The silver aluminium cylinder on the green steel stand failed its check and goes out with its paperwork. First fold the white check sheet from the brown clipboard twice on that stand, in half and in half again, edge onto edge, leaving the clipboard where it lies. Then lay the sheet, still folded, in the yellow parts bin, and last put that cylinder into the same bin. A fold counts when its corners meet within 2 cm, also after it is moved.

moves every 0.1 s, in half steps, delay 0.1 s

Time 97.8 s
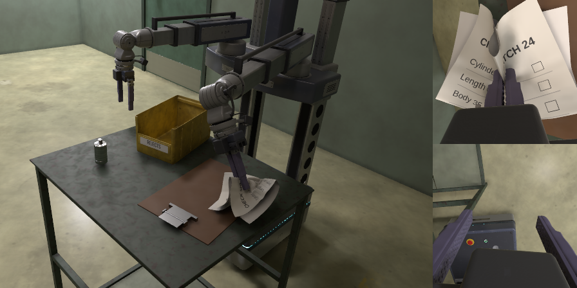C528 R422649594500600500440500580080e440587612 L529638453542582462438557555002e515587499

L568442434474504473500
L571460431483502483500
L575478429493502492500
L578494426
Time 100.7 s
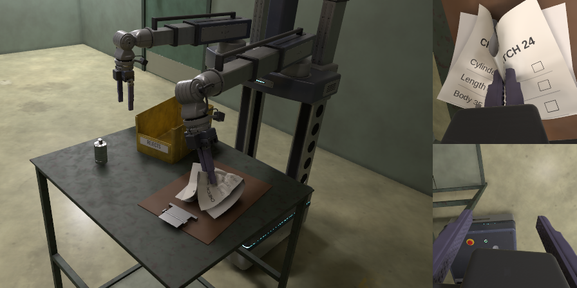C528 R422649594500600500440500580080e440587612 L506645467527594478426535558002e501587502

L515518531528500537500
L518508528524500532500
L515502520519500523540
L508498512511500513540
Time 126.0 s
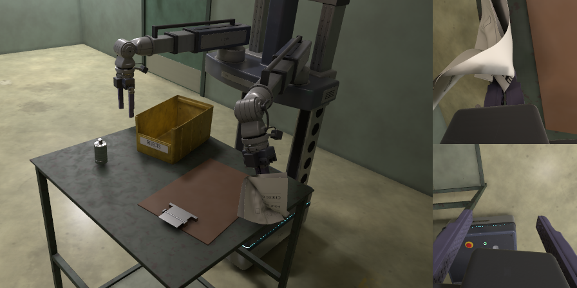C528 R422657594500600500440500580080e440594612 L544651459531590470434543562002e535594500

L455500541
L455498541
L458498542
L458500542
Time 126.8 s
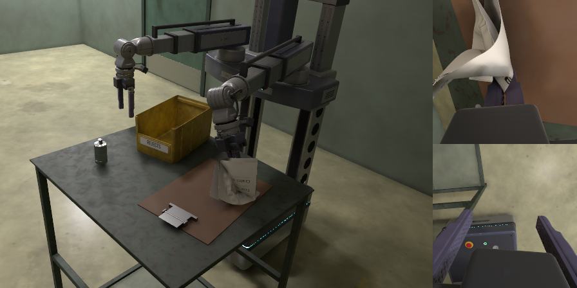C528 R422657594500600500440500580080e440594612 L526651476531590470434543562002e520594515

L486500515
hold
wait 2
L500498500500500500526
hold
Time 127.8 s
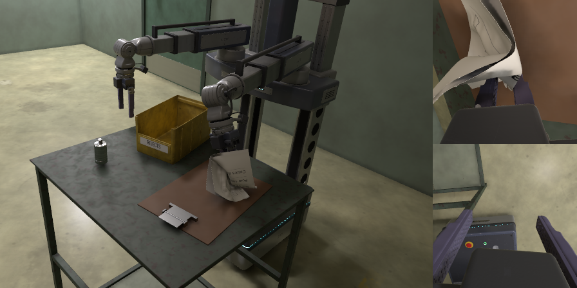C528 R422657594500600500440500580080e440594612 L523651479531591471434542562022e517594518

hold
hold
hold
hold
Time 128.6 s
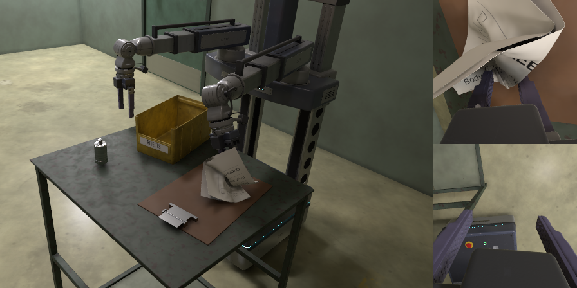C528 R422657594500600500440500580080e440594612 L523651479531591471434542562028e517594518

hold
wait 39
R500494500 L500494500
R500482500e500484500 L500480500e500484500
R500464500e500468500 L501464502e500468500
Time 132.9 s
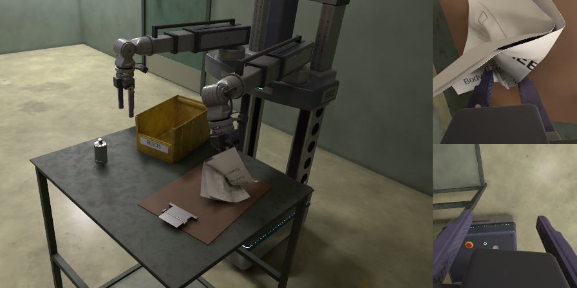C528 R422656594500600500440500580080e440594612 L523650479531591471434542562028e517594518

R501448502e500456500 L501448502e497456503
R501438502e500452500 L501438502e495452504
R501438502e500454500 L500438500e495454504
R500440500e500454500 L500442500e498454501
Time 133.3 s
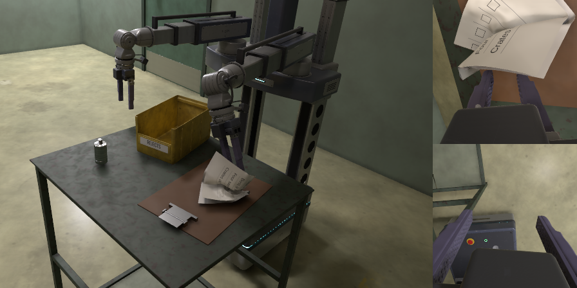C528 R422647594500600500440500580080e440586612 L523641479532590470435544562028e517586519

R500440500e500454500 L500442500e498454501
R500444500e500454500 L503448501e501454497
R501458502e500460500 L501460502e504460494
R501476502
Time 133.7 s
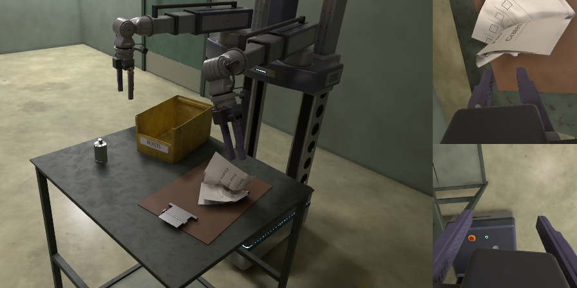C528 R422637594500600500440500580080e440576612 L523631479531590470435543562028e517576519

L500494500
hold
hold
hold
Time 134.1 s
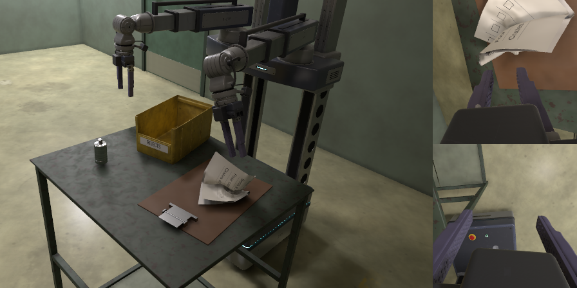C528 R422636594500600500440500580080e440573612 L523630479531591471434543562028e517573518

L502498499501500502507
L502506493505496507500
L502512487512494515521
L502520480519490523500
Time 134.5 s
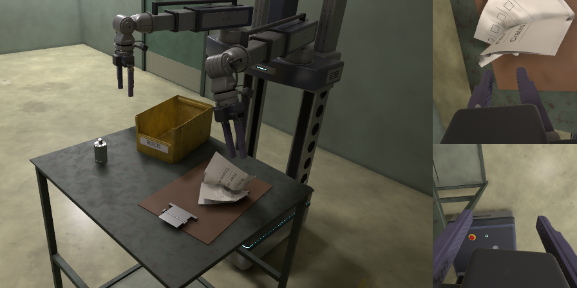C528 R422636594500600500440500580080e440573612 L523631478528592473432539562028e518573517

R500498500 L504520475523488528534
L503518471525488529500
L503512471525488529525
L502506476519490525500
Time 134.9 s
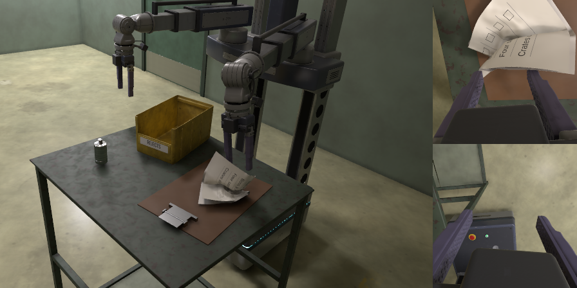C528 R422636594500600500440500580080e440573612 L524635472511599490422515561059e526573503

L503502484515492518500
L500498494508496510500
L499498498
hold
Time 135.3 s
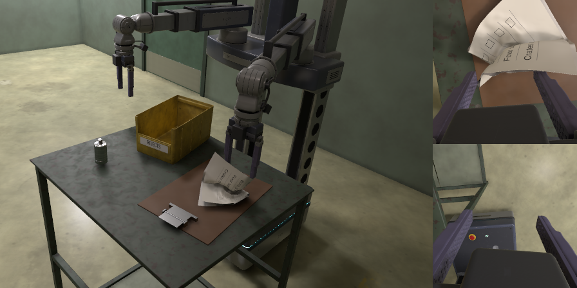C528 R422636594500600500440500580080e440573612 L524636469500600500418500558070e533573493

L501498502500500500500
hold
L503498508497506499500
L508498516491516499500
L511496526485528499492
L509494533480540497500
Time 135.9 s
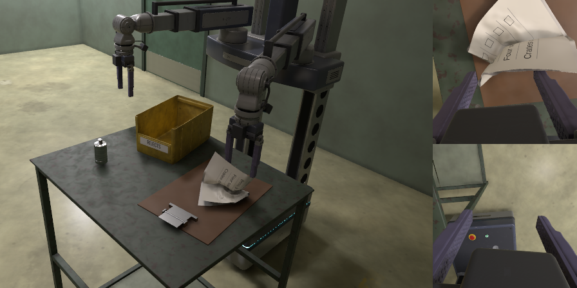C528 R422636594500600500440500580080e440573612 L525636471500600497421502562070e534573496

L502492531476546493477
L491492522478548493500
L482490515480550490462
L477490508481550488500
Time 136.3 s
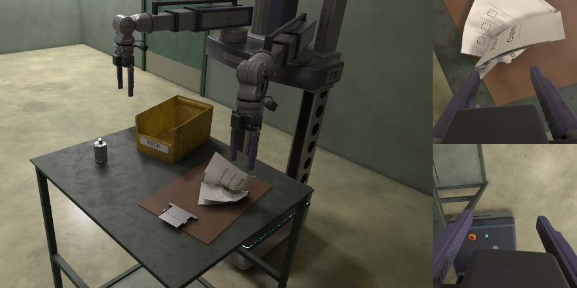C528 R422636594500600500440500580080e440573612 L525635476501598482444515581058e535573510

L475488507483550487461
L475486507482550485500
L475486507483544487469
L480488505487534488500
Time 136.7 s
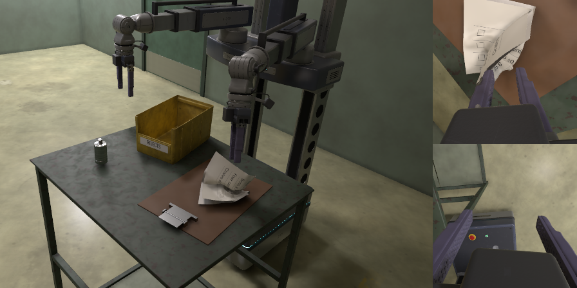C528 R422636594500600500440500580080e440573612 L520633478501595469479530593022e530573519

L486492503492522490500
L494496502496510495500
hold
hold
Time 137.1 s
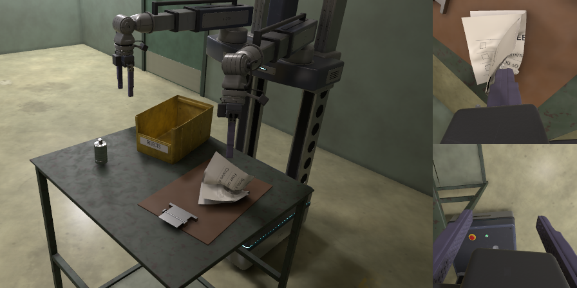C528 R422636594500600500440500580080e440573612 L517631478502593463497537593000e528573524

L500498500
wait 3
L503498501
hold
hold
L500498500
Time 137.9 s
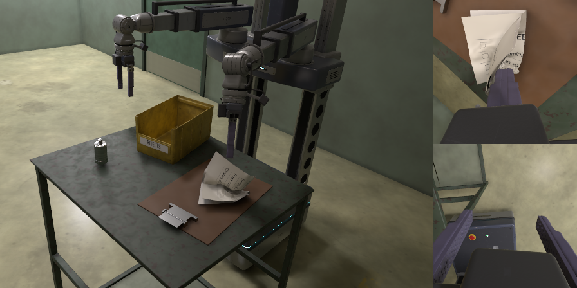C528 R422636594500600500440500580080e440573612 L517631478502593463497537593000e528573524

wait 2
R500508500e500510500 L500508500e503510501
R500524500e500526500 L500524500e503526501
R501542502e500540500 L501542502e502540499
R501552502e500546500 L501552502e503546497
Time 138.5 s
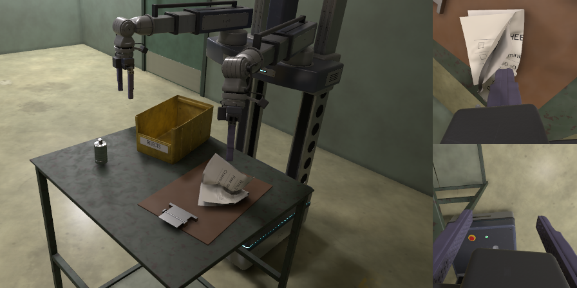C528 R422639594500600500440500580080e440575612 L517634478502593463497537593000e528575523

R501558502e500548500 L501556502e502548493
R500556500e500546500 L500554500498500501500e502546495
R500550500e500546500 L500548500e503546501
R500536500e500538500 L500534500e502538506
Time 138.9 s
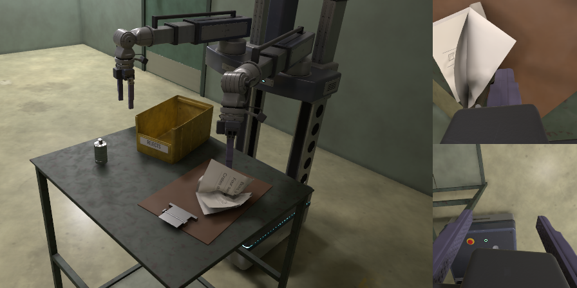C528 R422649594500600500440500580080e440585612 L517645478501593464497536593000e528585523

hold
hold
hold
hold
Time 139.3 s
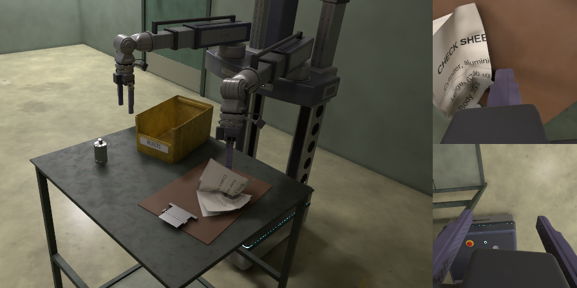C528 R422653594500600500440500580080e440590612 L517648478501593463497537593000e528590524

hold
hold
hold
hold
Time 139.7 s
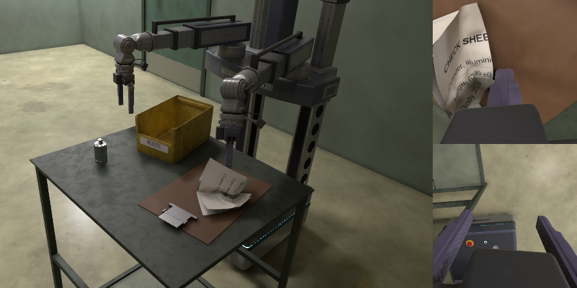C528 R422653594500600500440500580080e440590612 L517648478501593463497537593000e528590524

hold
hold
hold
hold
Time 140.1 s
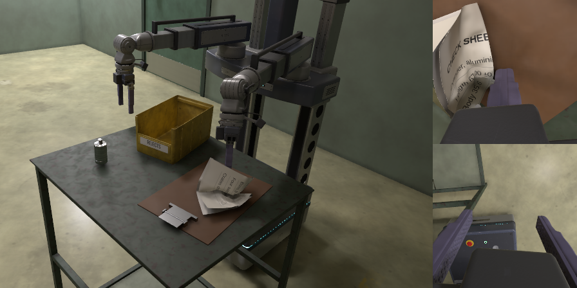C528 R422653594500600500440500580080e440590612 L517648478501593463497537593000e528590524

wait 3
L497498492500496500500
L493498486500490500500
L491500475502484499500
L491502469504480501500
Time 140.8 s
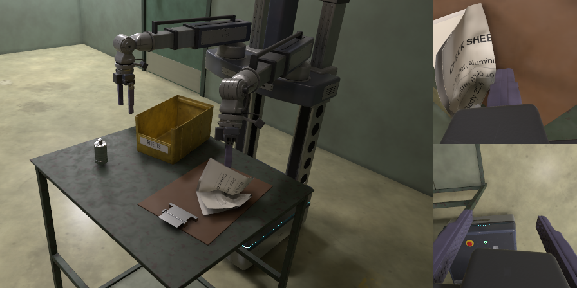C528 R422653594500600500440500580080e440590612 L517648477502593463494537593000e527590522

L489504463507478502500
L491506467511478502500
L492510477518484504500
L495512487525492506500
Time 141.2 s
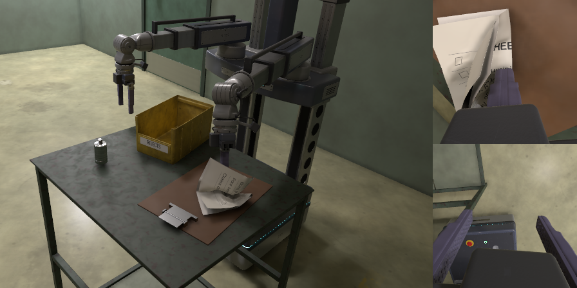C528 R422653594500600500440500580080e440590612 L515649470507595469480532593000e522590512

L500512494528498507500
L501508497528500507500
L500504500524500507500
L500502500518500504500
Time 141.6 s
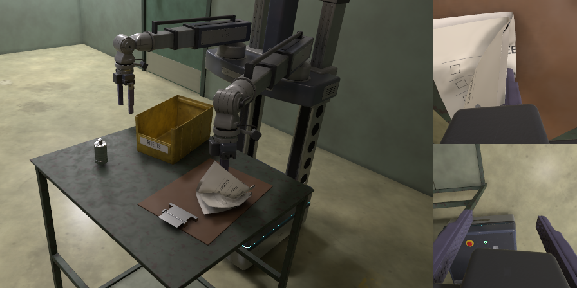C528 R422653594500600500440500580080e440590612 L514652468503599487475513596000e523590499

L501500502510500503500
hold
L501498502
hold
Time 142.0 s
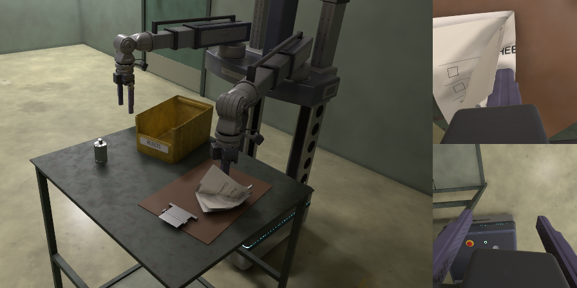C528 R422653594500600500440500580080e440590612 L514653468501600495475505597000e524590494

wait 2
R501500502 L500500500
R501502502 L500502500
R500504500 L500504500
R500506500 L501504502
R500506500 L501506502
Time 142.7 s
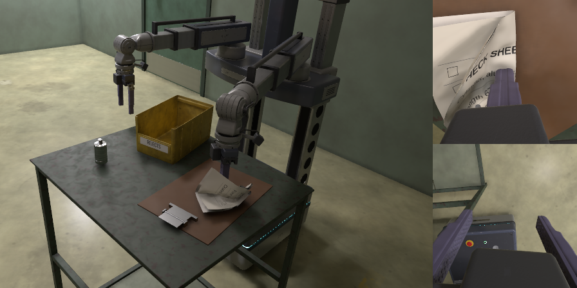C528 R422653594500600500440500580080e440591612 L514653468501600495475505597000e524591494

R501506502 L500506500
R500496500 L500496500
hold
hold
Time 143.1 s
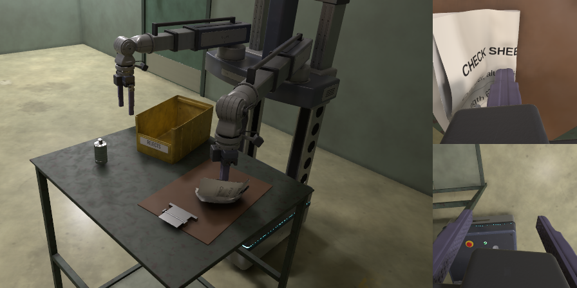C528 R422654595500600500440500580080e440592612 L514654468501600495475505597000e524592494

L501498502
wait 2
R501500502
L500500500
hold
R500500500
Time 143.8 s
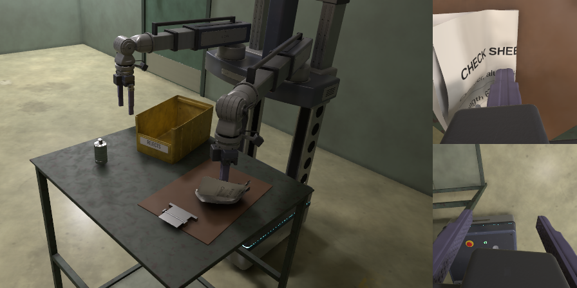C528 R422654594500600500440500580080e440591612 L514654468501600495475505597000e524591494

hold
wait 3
R501500502 L501500502
hold
hold
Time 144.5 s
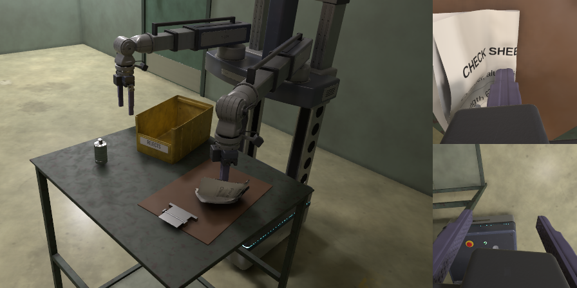C528 R422654594500600500440500580080e440591612 L514654468501600495475505597000e524591494

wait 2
L501498496500500500510
L503498490500500500520
L504500488
L504498488500500500530
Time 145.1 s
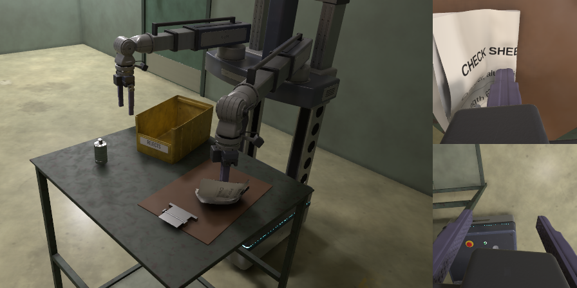C528 R422654594500600500440500580080e440592612 L514654467501600495475505597000e524592493

L504498486
L504500486500500500533
L504498486
L502498489502500499525
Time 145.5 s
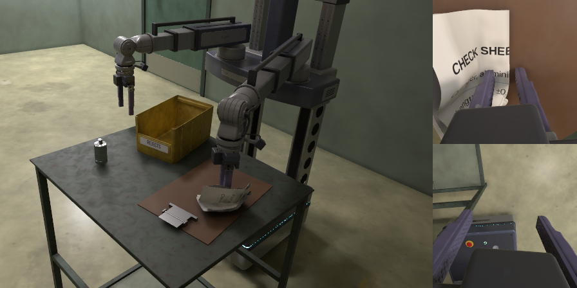C528 R422654594500600500440500580080e440592612 L515654464501600495475505597029e525592490

L503498490
L503498490500500500517
L503498490501500502500
L502498489501500502511
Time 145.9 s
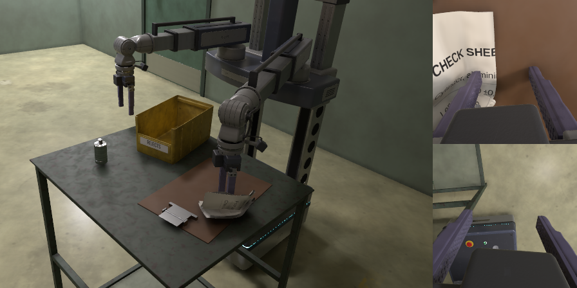C528 R422654594500600500440500580080e440592612 L516654462501600496475504597060e525592488

L504498486500500500500
L502498489500500500511
L504498486
L503498490500500500500
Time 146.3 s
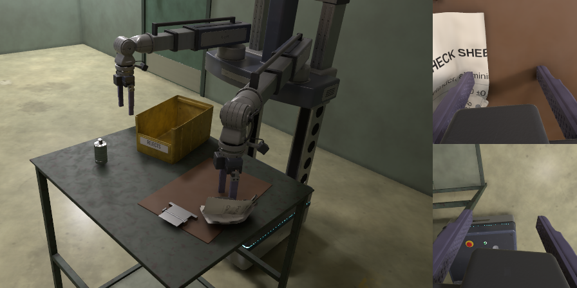C528 R422654594500600500440500580080e440592612 L516654460500600497475503597079e526592485

L504498492
hold
L501498497
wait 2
L499498498504500501500
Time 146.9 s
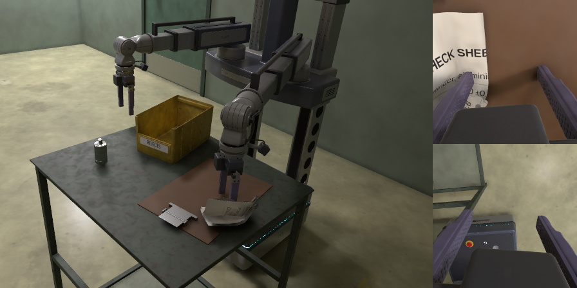C528 R422654594500600500440500580080e440592612 L517654459500600497475503597080e526592483

L500498500507498502500
L499498509505494502500
L497500520503488501500
L495500535502480499500
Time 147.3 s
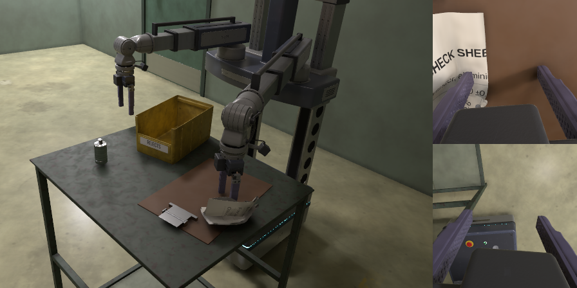C528 R422654594500600500440500580080e440592612 L516654459499600499473500596080e526592482

L492500545504472501500
L492498549504470501500
L492498549504470501500
L490498550504470501500
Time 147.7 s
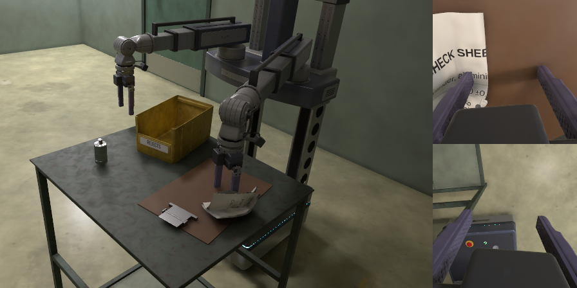C528 R422654594500600500440500580080e440592612 L515654467500600499455501589080e525592490

L490498550505468502500
L493498551503468503500
L492498549503470503500
L491498541505476502500
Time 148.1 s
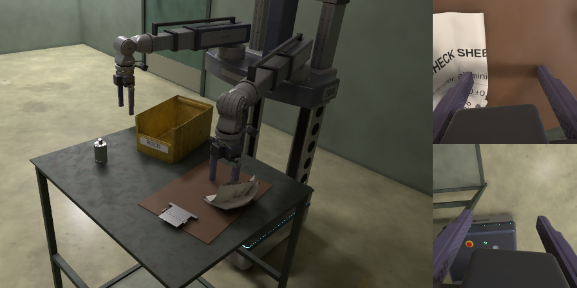C528 R422654594500600500440500580080e440592612 L514654477500600498437501578080e525592499

L492498532505482502500
L497500520504488501500
hold
hold
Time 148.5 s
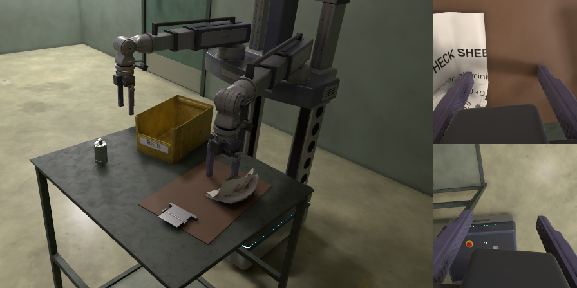C528 R422654594500600500440500580080e440592612 L513654482500600499429501570080e524592505

L499498504503500503500
hold
hold
R500494500 L499494503
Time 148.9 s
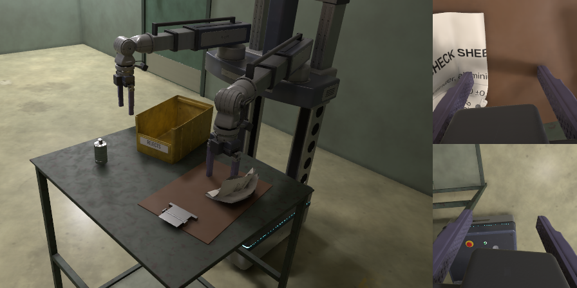C528 R422654594500600500440500580080e440592612 L513654482500600499429501570080e524592505

R500482500e500482500 L499482503e502482495
R500464500e500466500 L499464503e502466495
R500448500e500456500 L501448502e503456497
R500440500e500452500 L501440502e501452497
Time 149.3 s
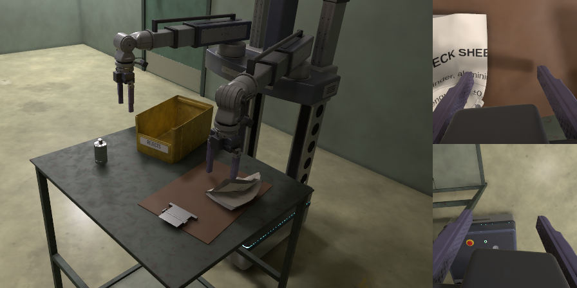C528 R422650594500600500440500580080e440588612 L512650482499600500429499570079e524588505

R500444500e500454500 L500444500e501454497
R501450502e500454500 L500450500e499454498
R501466502e500468500 L500466500e499468498
hold
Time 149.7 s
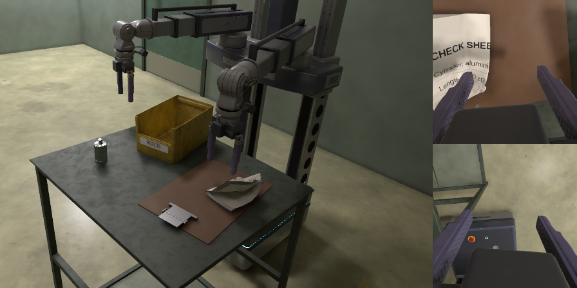C528 R422640594500600500440500580080e440578612 L512640482499600500429499570079e524578504

hold
hold
L501498502
hold
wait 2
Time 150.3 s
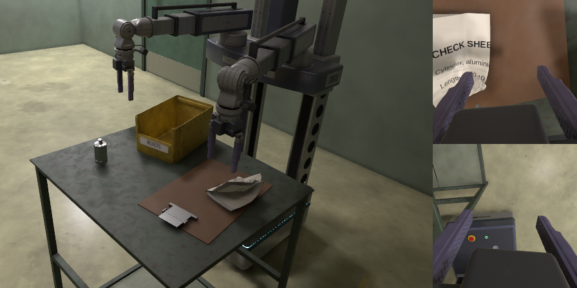C528 R422639594500600500440500580080e440577612 L512639482499600500429499570079e524577504

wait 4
R500494500 L500494500
R500482500e500484500 L500482500e499484498
R500466500e500468500 L501466502e500468500
R501456502e500458500 L501454502e500458500
R501458502e500460500 L501458502e500460500
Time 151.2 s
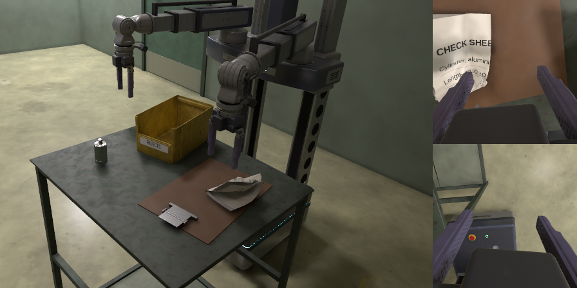C528 R422635594500600500440500580080e440574612 L512635482499600500429499570079e524574504

R501472502e500474500 L500472500e499474498
hold
hold
hold
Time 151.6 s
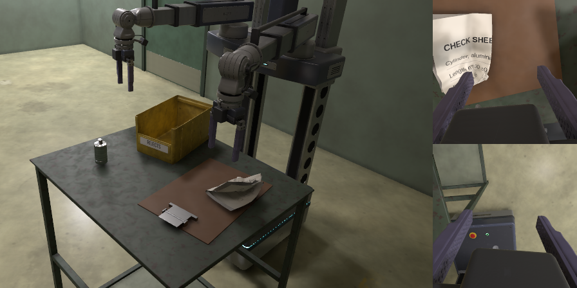C528 R422631594500600500440500580080e440568612 L512631482499600500429499570079e524568504

L510498492500498500500
L519498483502498499495
L529498473
L534498465499498498492
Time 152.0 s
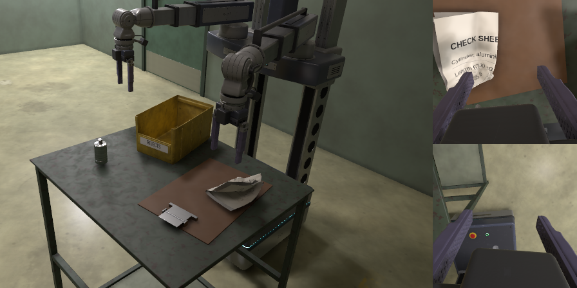C528 R422631594500600500440500580080e440568612 L515631479499600501428499570079e526568502

L537498461
L536498464497498499493
L532498470
L526498476
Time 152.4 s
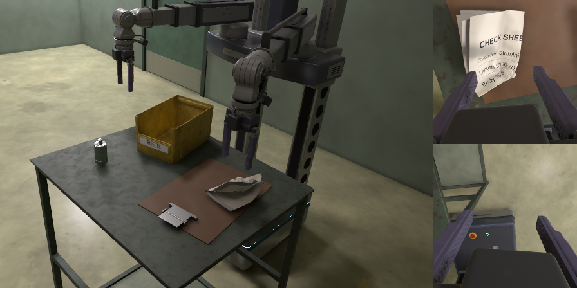C528 R422631594500600500440500580080e440568612 L522631472500600500427500569070e531568496

hold
L505498496
hold
L501498502
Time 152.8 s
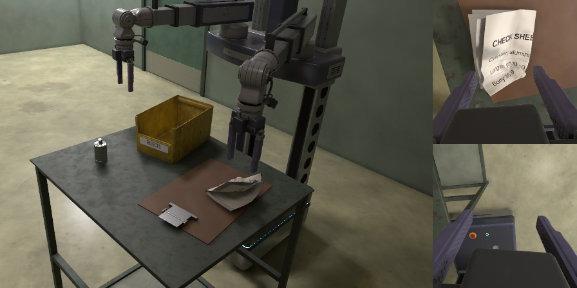C528 R422631594500600500440500580080e440568612 L525631469500600500427500569070e534568493

hold
hold
L489498498500500500496
L476498493500500500489
L464498487
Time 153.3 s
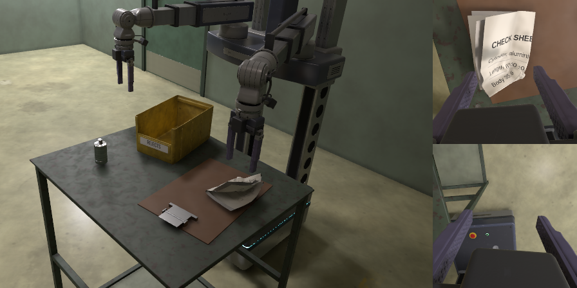C528 R422631594500600500440500580080e440568612 L523631469500600500427500569070e533568493

L459498487500500500485
L462498488
L471498491
L485498495
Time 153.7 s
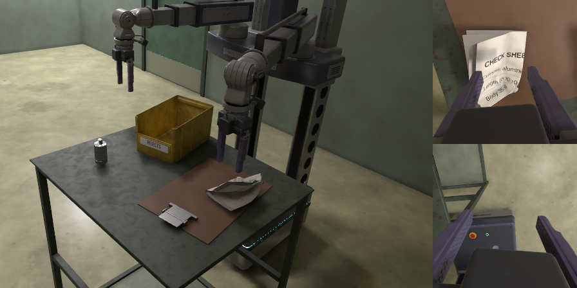C528 R422631594500600500440500580080e440568612 L516631466500600500427500569055e526568490

hold
hold
hold
R500508500e500508500 L501506502e500508500
R500522500e500524500 L501522502e500524500
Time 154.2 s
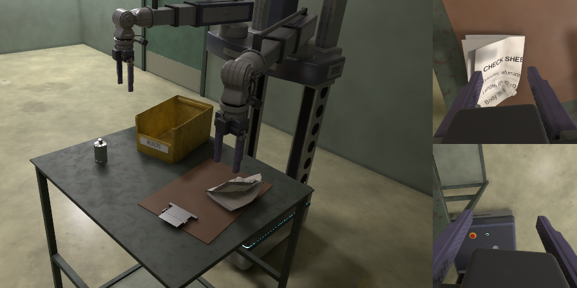C528 R422631594500600500440500580080e440568612 L515631466500600500427500569055e525568489

R500540500e500538500 L500540500e500538500
R501552502e500546500 L500552500e500546500
R501560502e500548500 L500560500e500548500
R501556502e500546500 L501556502e500546500
